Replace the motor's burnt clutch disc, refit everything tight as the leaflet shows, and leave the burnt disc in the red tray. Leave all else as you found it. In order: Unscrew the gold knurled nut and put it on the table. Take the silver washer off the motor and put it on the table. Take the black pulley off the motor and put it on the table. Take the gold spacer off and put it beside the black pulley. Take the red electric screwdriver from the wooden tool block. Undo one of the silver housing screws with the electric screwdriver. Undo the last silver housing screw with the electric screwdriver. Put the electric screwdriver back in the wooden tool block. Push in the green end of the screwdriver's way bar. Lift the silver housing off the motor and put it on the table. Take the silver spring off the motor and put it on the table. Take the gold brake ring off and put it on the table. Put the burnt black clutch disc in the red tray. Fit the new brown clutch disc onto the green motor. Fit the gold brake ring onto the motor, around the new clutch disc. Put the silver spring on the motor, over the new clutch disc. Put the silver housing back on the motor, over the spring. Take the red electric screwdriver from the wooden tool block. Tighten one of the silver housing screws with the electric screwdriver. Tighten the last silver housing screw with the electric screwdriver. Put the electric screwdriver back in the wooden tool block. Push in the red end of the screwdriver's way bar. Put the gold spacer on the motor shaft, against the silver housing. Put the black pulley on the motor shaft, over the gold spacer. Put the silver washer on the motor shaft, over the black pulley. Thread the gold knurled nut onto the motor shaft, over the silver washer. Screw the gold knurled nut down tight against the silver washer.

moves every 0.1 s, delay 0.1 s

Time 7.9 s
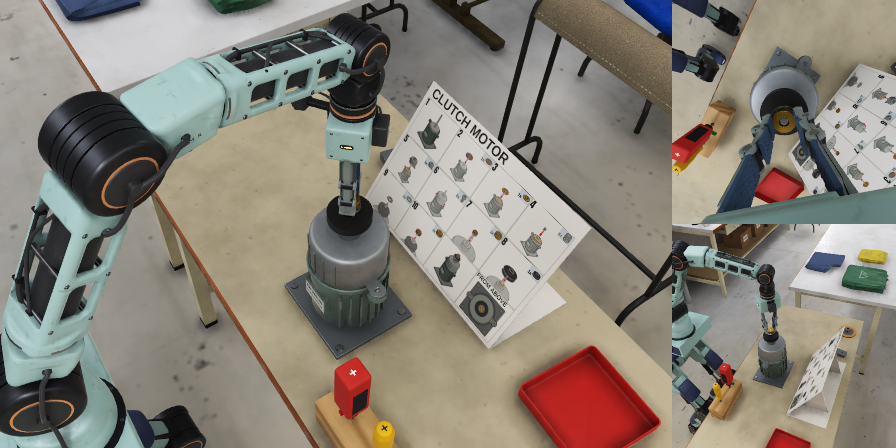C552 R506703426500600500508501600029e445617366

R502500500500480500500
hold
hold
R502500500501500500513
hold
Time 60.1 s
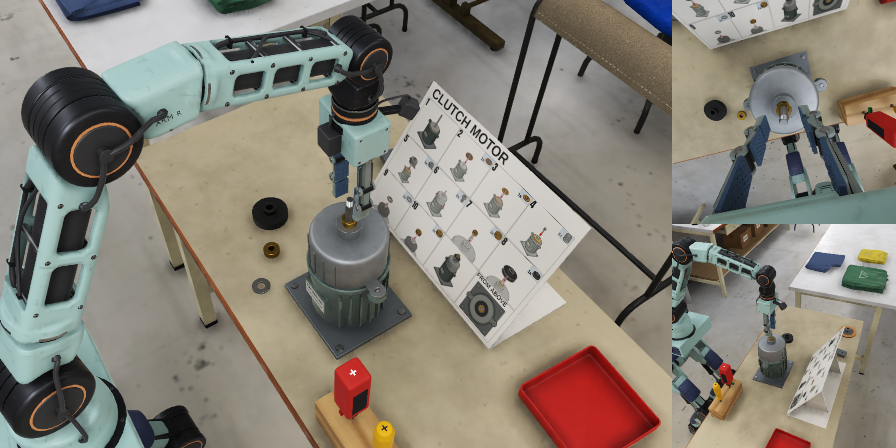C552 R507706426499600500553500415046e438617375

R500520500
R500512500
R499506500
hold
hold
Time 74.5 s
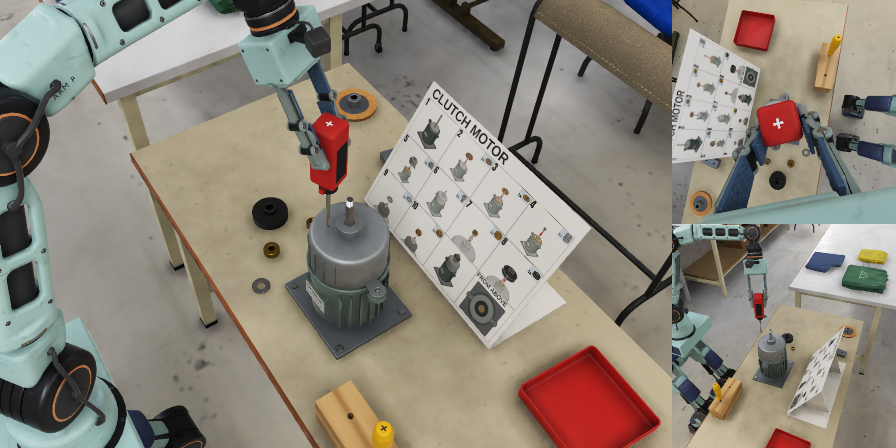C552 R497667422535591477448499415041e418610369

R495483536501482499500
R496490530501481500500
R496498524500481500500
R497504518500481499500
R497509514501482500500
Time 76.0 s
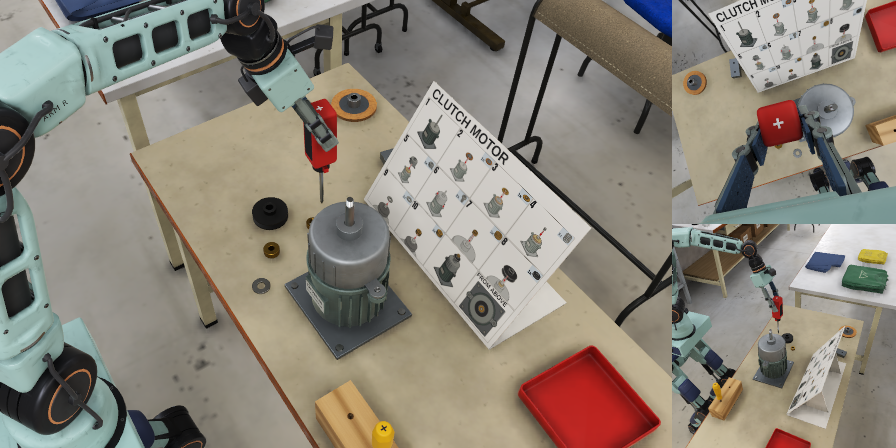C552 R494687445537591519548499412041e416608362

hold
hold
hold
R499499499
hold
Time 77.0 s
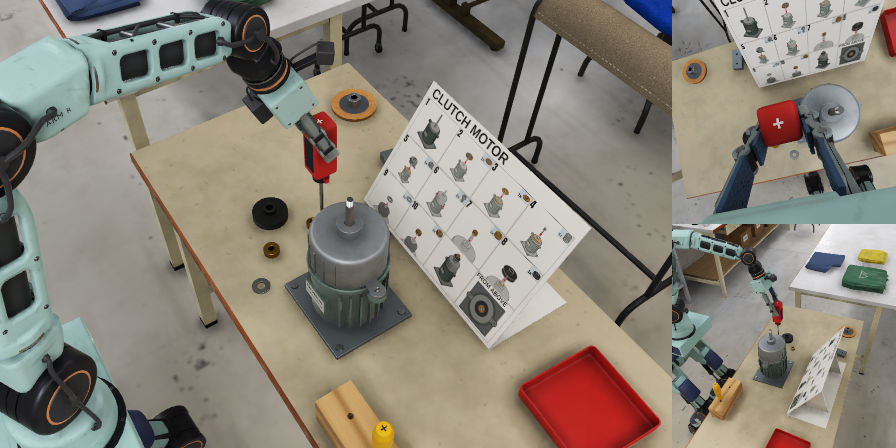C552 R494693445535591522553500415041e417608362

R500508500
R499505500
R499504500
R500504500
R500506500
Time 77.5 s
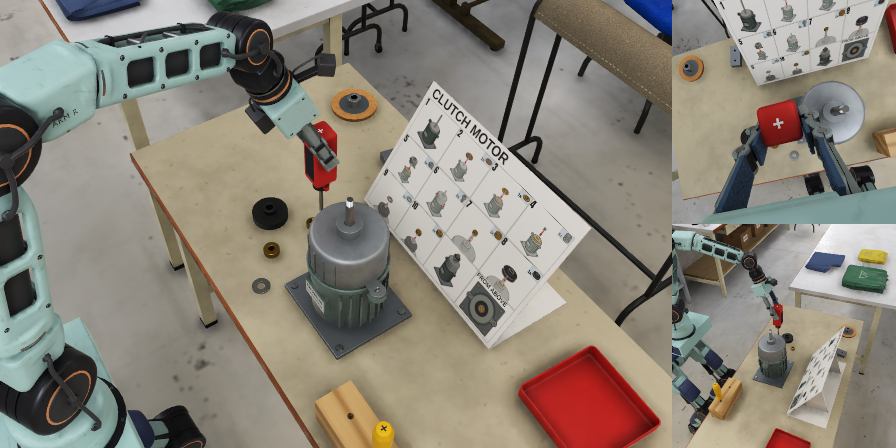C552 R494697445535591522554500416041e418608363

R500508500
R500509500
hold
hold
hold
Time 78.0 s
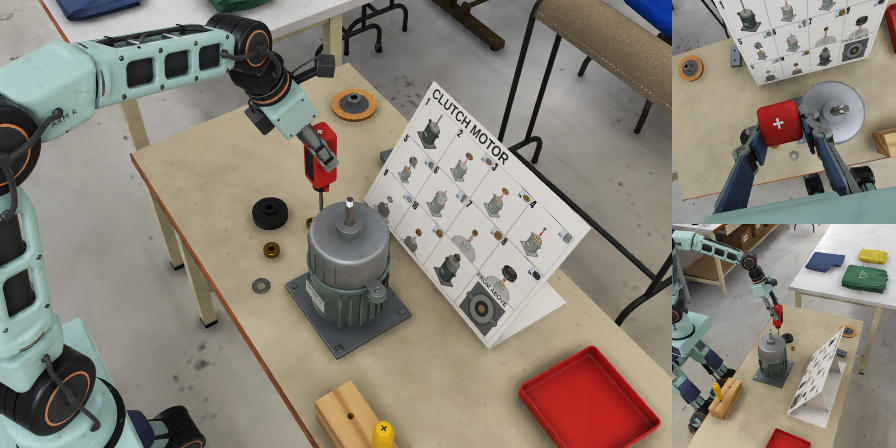C552 R494698445535591522554500416041e418608364

hold
hold
hold
hold
hold
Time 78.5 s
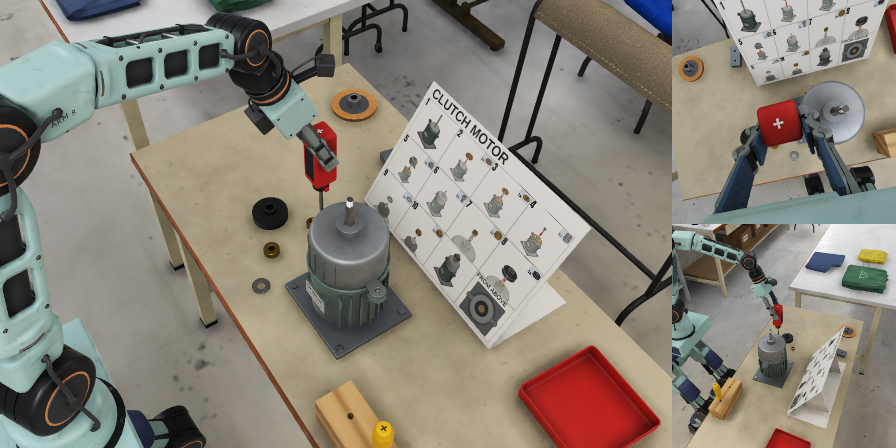C552 R494697445535591522554500416041e418608364

hold
hold
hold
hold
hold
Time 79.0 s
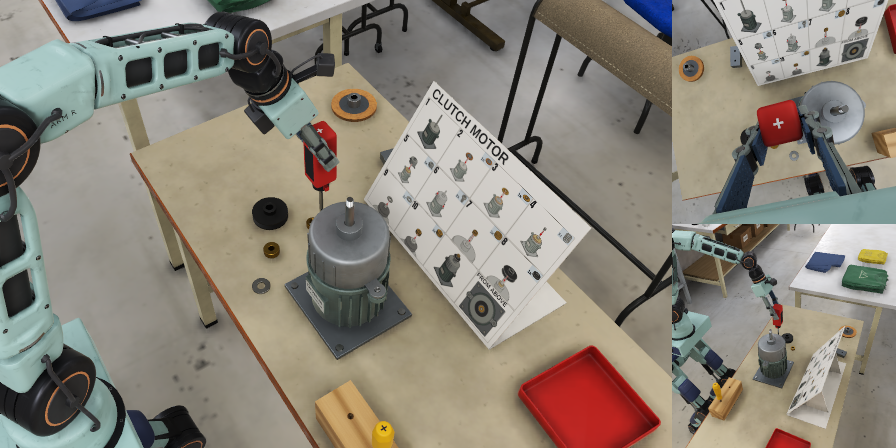C552 R494697445535591522554500416041e418608364

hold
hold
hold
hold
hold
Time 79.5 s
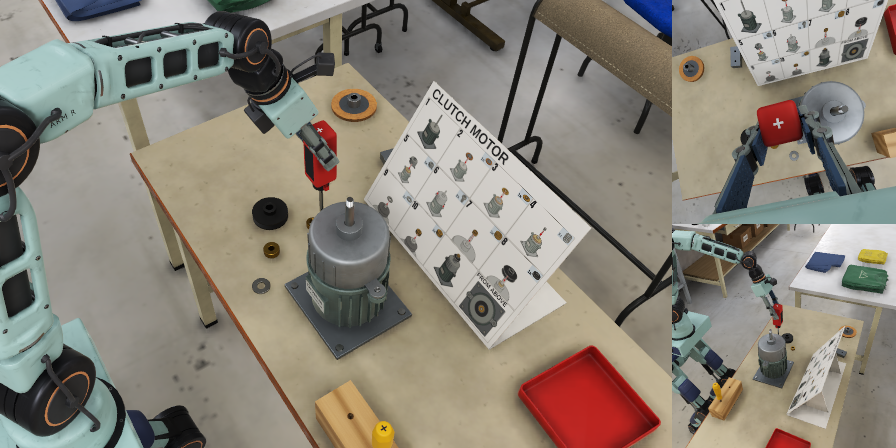C552 R494697445535591522554500416041e418608364

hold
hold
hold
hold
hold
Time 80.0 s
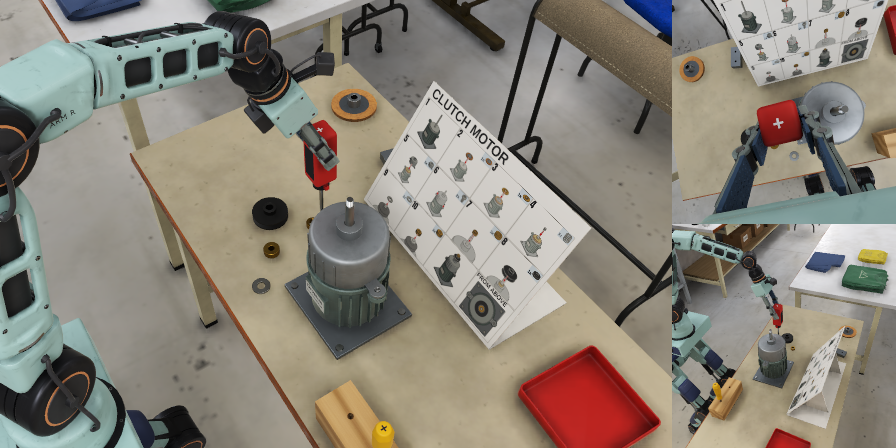C552 R494697445535591522554500416041e418608363

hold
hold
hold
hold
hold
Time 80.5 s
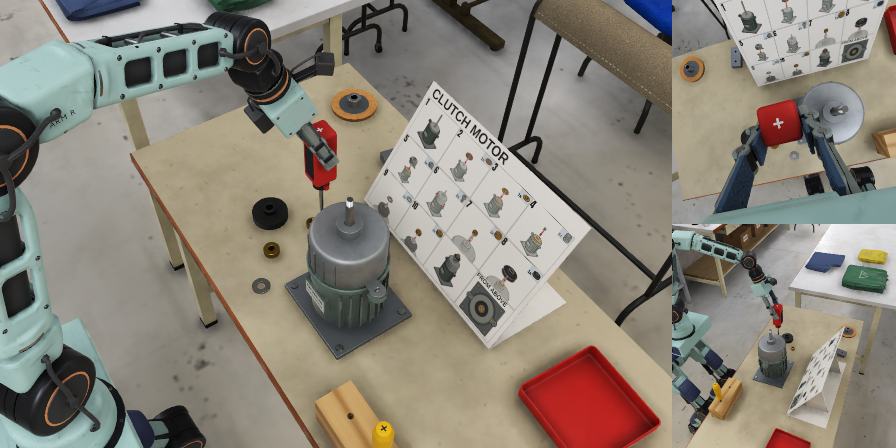C552 R494697445535591522554500416041e418608363

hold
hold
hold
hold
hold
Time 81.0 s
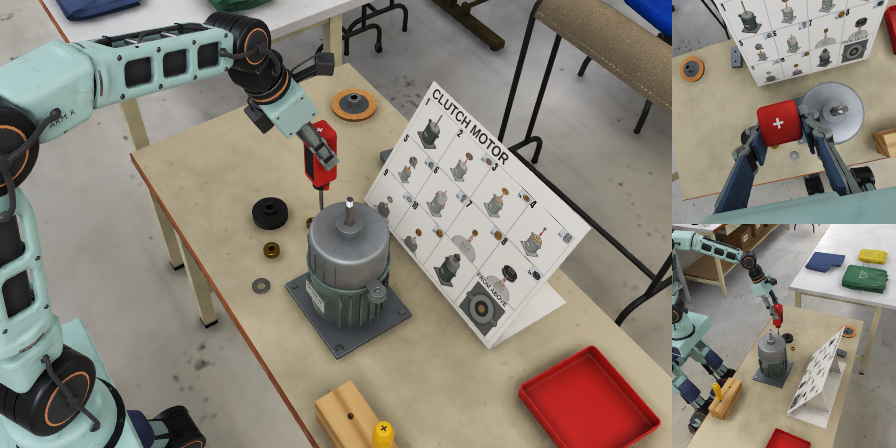C552 R494697445535591522554500416041e418608363

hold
R500512500
R500506500
R500498500
R500486500
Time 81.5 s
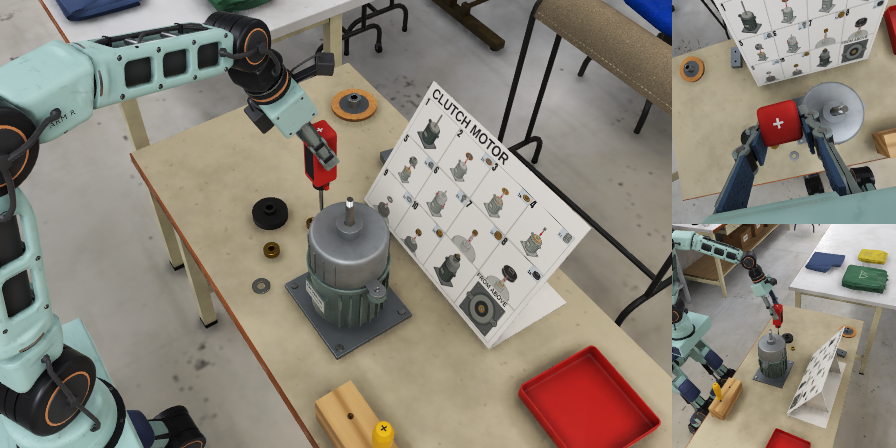C552 R494697445535591522554500416041e417608363

R502472500
R508462500
R516462499
R527466494
R537471487
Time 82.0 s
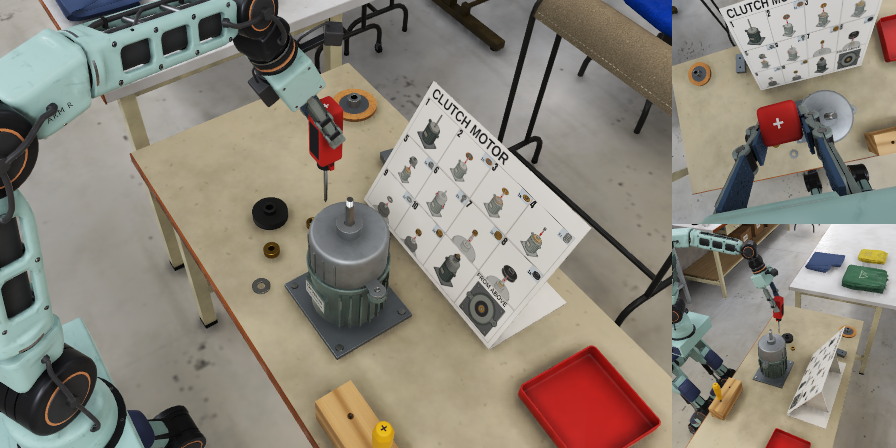C552 R498682445534591522554500416041e418608362

R540480477
R538488468
R531496459
R521504454
R511512453
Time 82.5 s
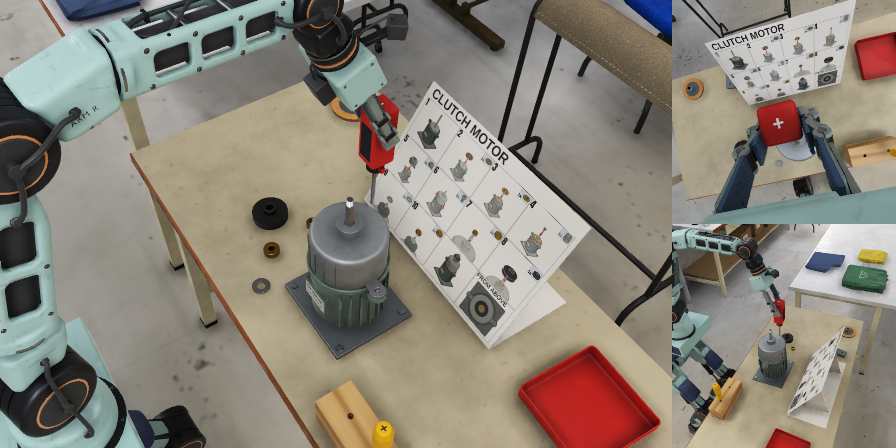C552 R517673431534591522554500416041e423609362

R503520455
R497528464
R494531474
R495526486
R497517494
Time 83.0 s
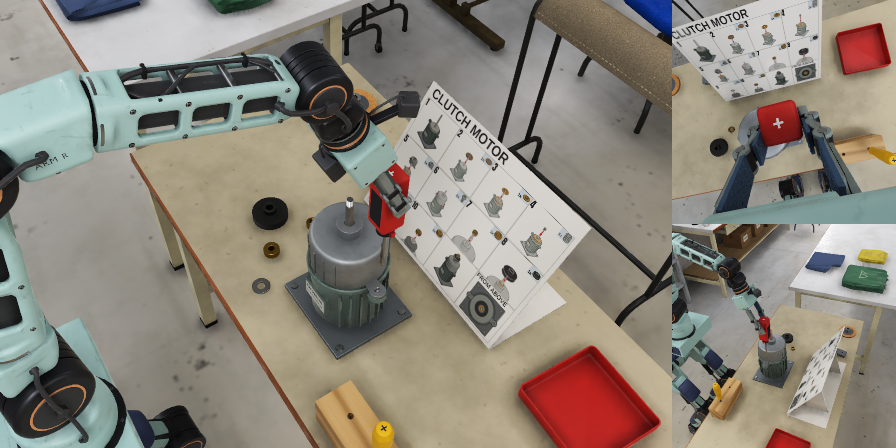C552 R519686409535591522554500416041e417607353

R498508498
hold
hold
hold
R500504500
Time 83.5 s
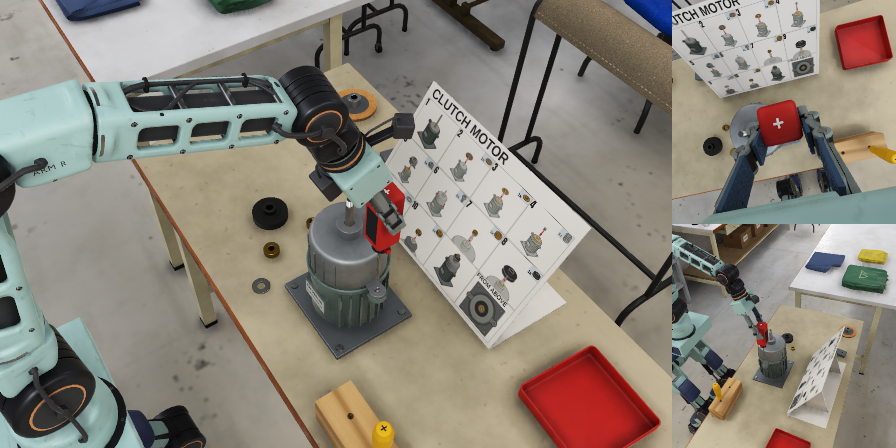C552 R518690408535591522554500416041e417607353

R500510500
R500512500
R500511500
R500508500
R499506499
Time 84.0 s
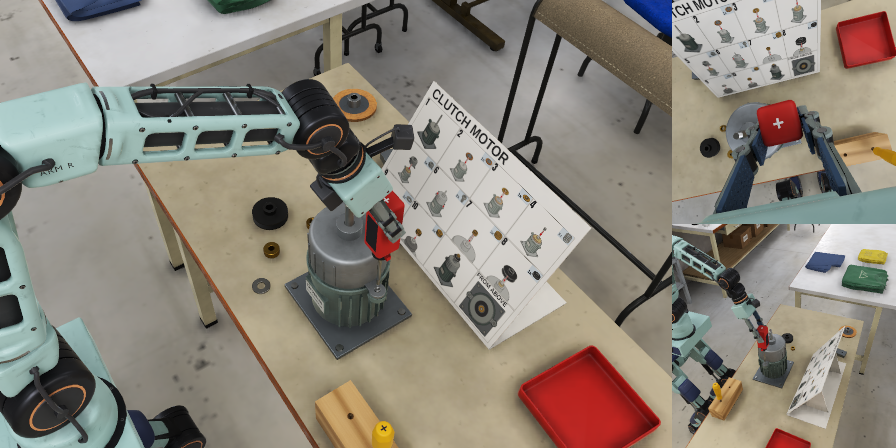C552 R518696408535591522554500416041e418607354

R499504500
R500504500
R499506500
R500509500
R500510500
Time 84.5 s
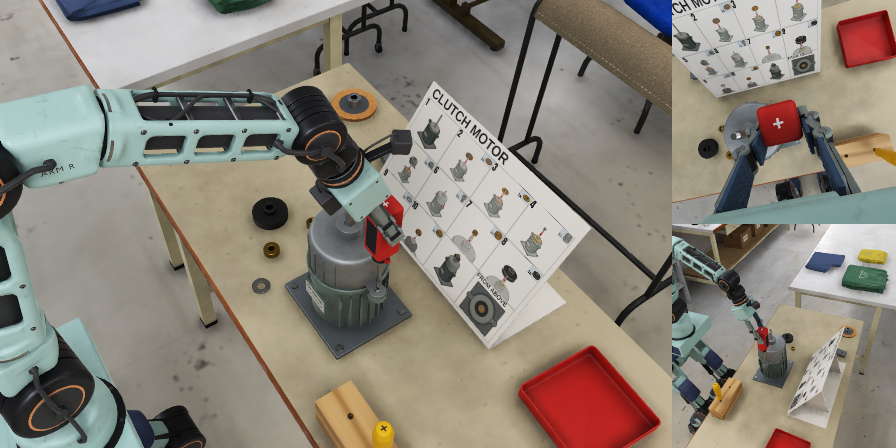C552 R518697408535591522554500416041e418607354

hold
hold
hold
R500510500
hold
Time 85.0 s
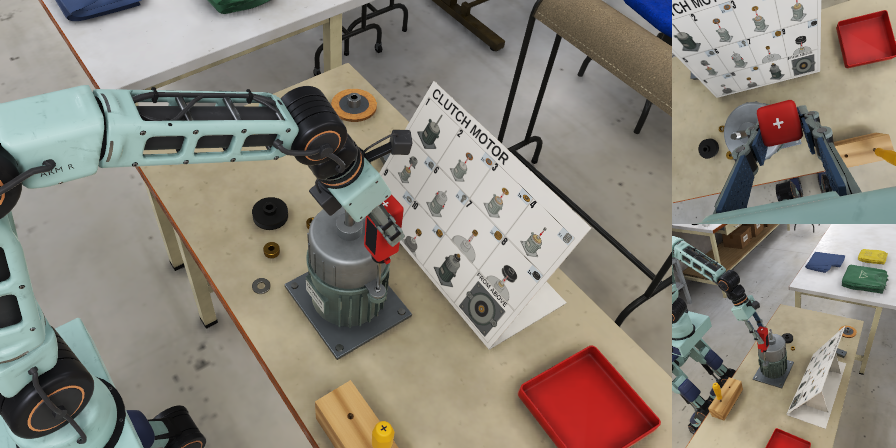C552 R518697408535591522553500416041e419607354

hold
hold
hold
hold
hold
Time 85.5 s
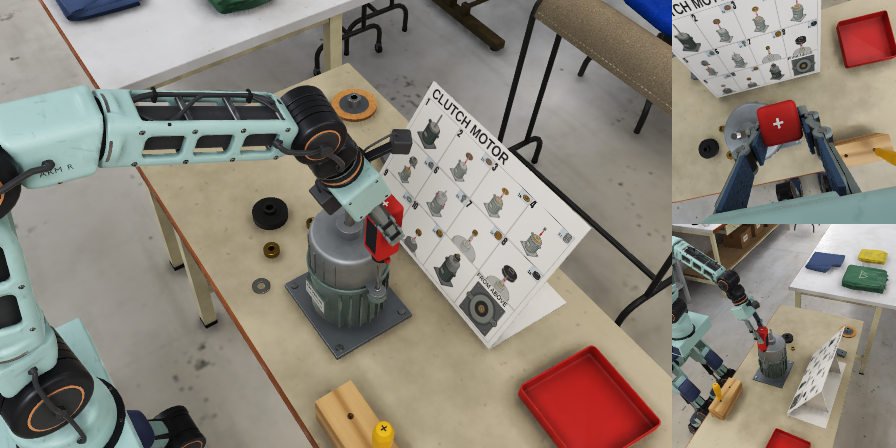C552 R518697408535591522553500415041e418607354

hold
hold
R500512500
hold
hold
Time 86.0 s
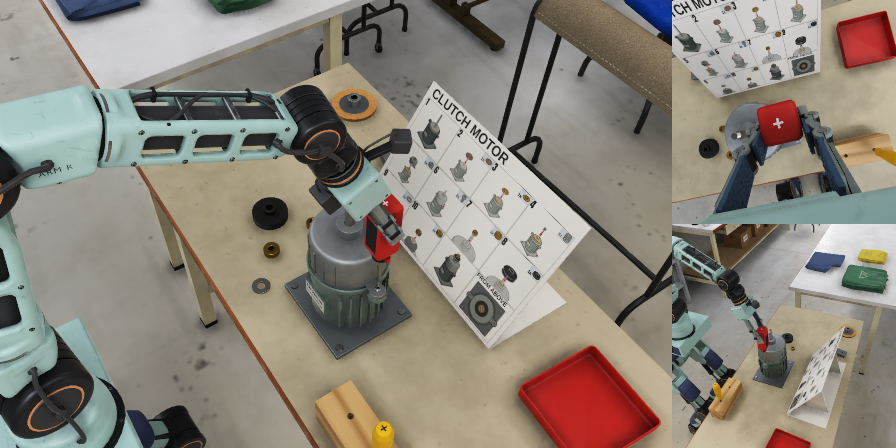C552 R518697408535591522553500415041e418607354

hold
hold
hold
hold
hold
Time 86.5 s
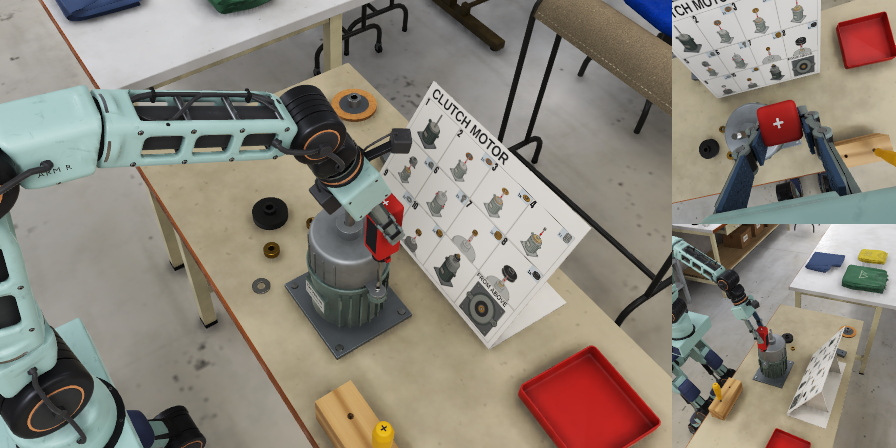C552 R518696408536591523553500416041e418607354

hold
hold
hold
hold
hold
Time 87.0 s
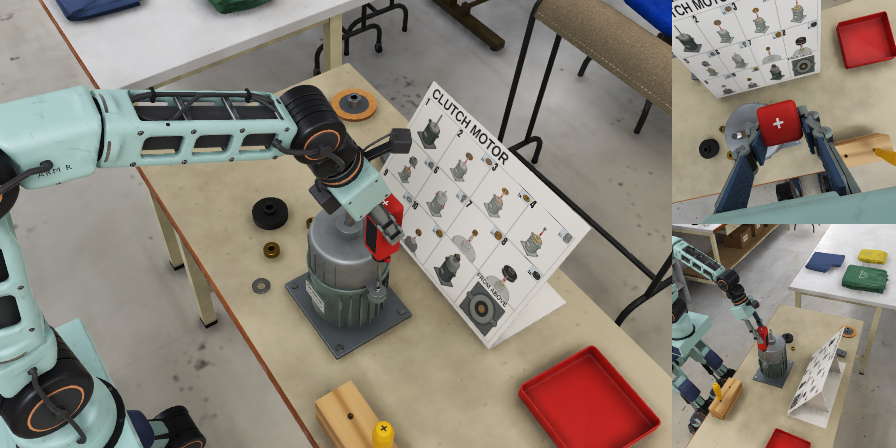C552 R518696408535591522553500416041e418607354

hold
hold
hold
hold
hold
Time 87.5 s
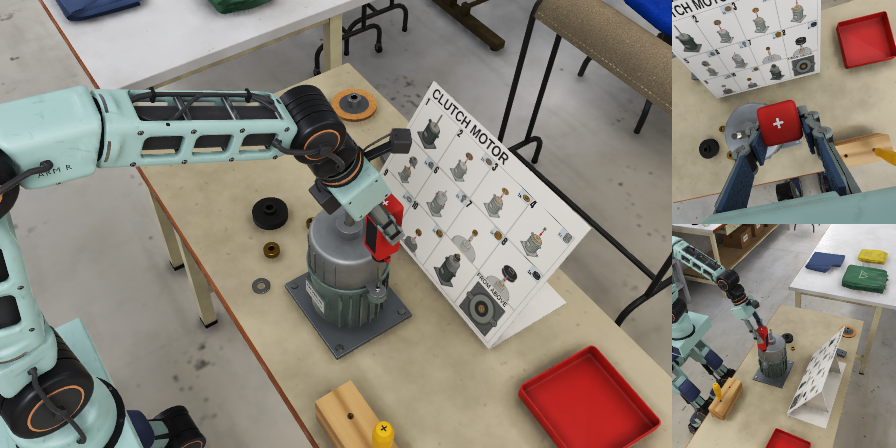C552 R518696408535591522553500415041e418607354

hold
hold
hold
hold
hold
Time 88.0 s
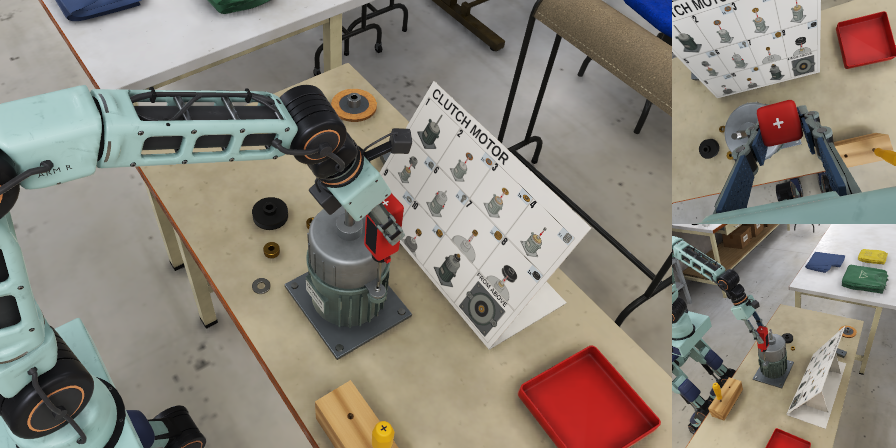C552 R518696408536591522553500415041e418607354

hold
R500506500
R500498500
R500488500
R499478500500501500500
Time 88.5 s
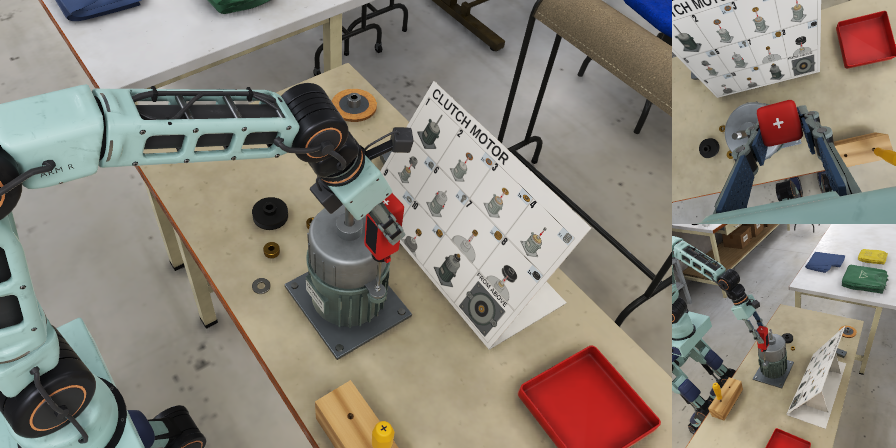C552 R518696408535591522554500416041e418607354

R499479499500505500500
R500487498500510500500
R500492494500515499500
R498494490500518499500
R496496486500518500500
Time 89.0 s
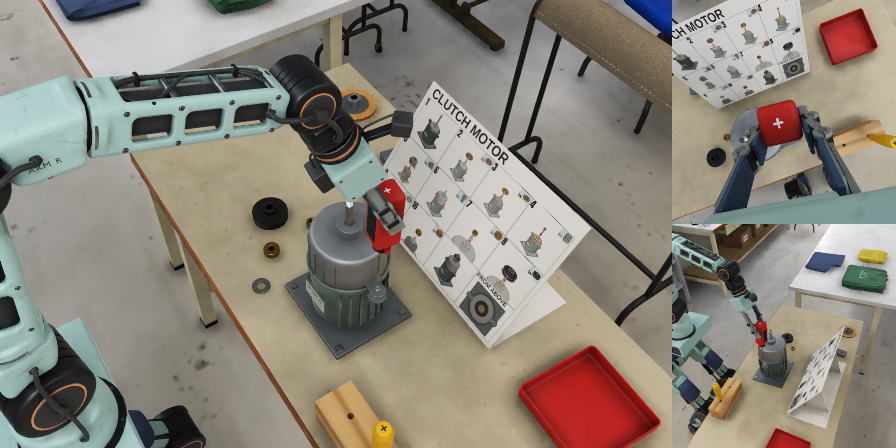C552 R518688406539591515538499407041e416607352

R496500483500519500500
R496504479500519500500
R495506477500519500500
R494509475500519500500
R494512473500519500500
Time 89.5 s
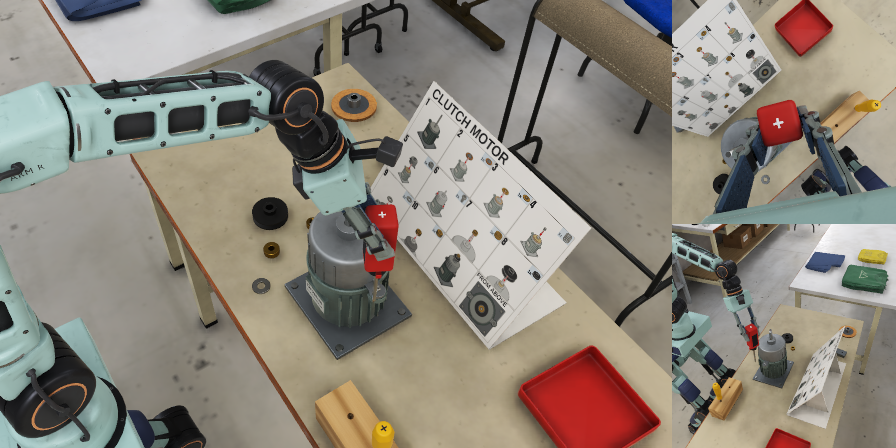C552 R515690395542591501503500400041e413606350

R494513472500518501500
R494513472500518501500
R493515472499519500500
R493516472499519500500
R493517473500519500500
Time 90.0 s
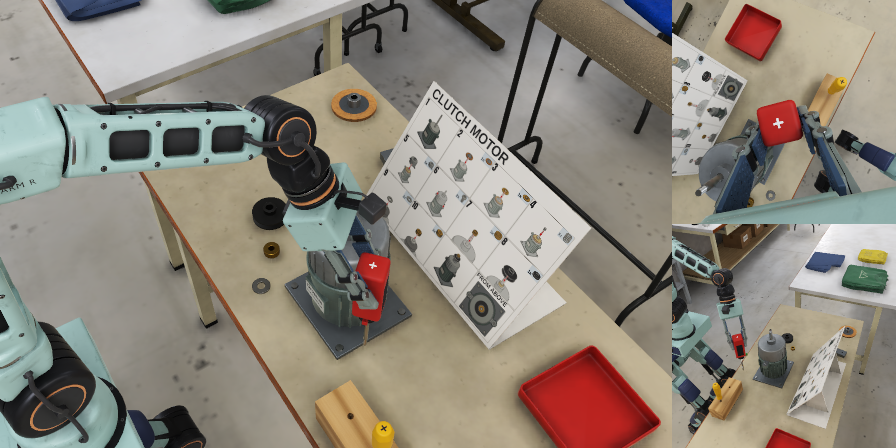C552 R511698380539591486468500405041e411606348

R494517474500519500500
R494517476500519500500
R495516478500519500500
R496515481499519500500
R496514484499518501500
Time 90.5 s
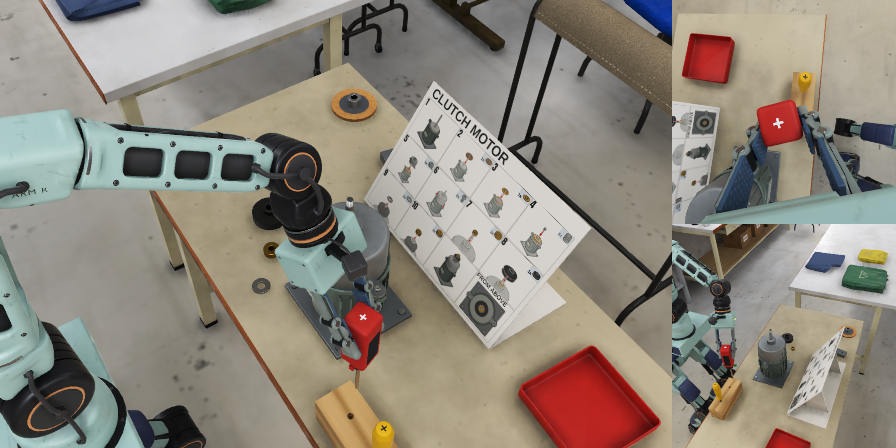C552 R508707367532591473436500423041e413606349

R497512489500517500500
R497509493500516500500
R498506497500512500500
R499503499500507500500
R500500499500503500500
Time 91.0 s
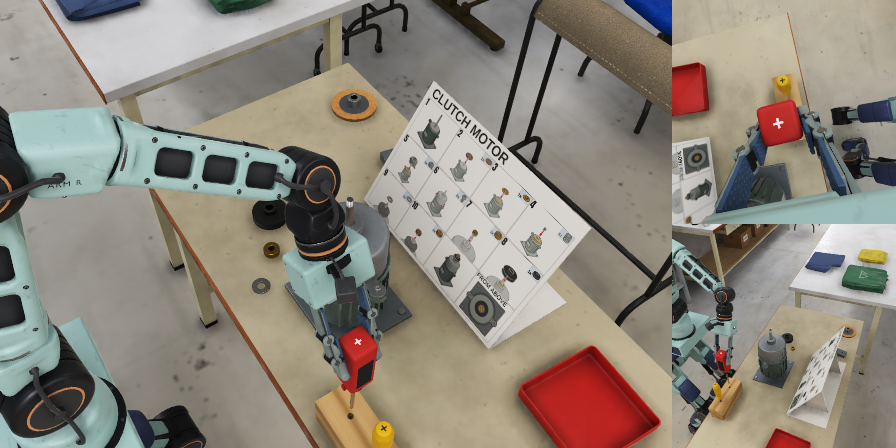C552 R507713362523591465417499444041e420607354

R500499500
hold
hold
R499505500
R499512500
R499515500500501499500
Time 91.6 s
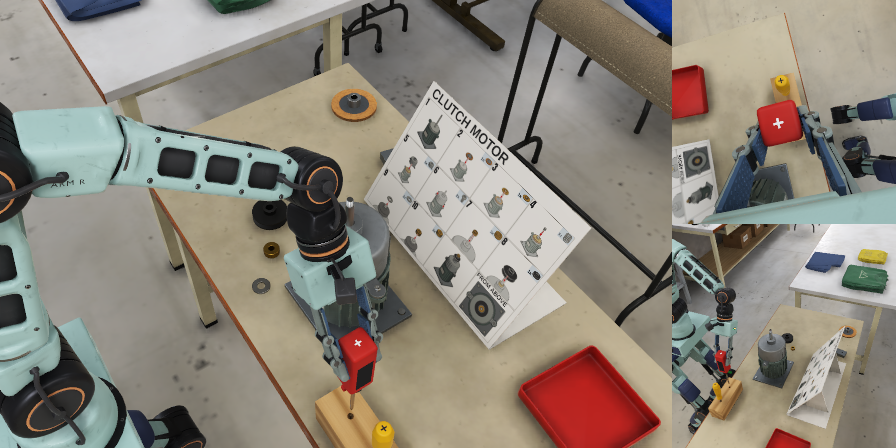C552 R507714362522591465416499445041e421608355

R499513500500501499500
R499512500
R500513500e505502509
R500518500
R499524501
